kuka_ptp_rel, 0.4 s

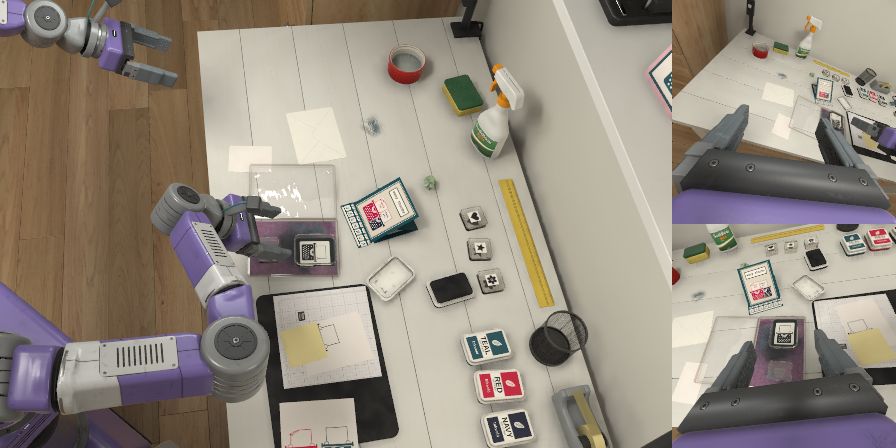R joints 51 80 63 116 31 -95 108, 535 -258 138, 58 -48 -66, -64 -77 0, 81. L joints 37 53 46 94 -4 8 124, 638 94 271, 61 -61 -50, -64 -76 15, 94. Torso joints 270. Camera 60 -633 1297, 42 23 -88, 59 -80 8

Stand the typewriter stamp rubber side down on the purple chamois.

END
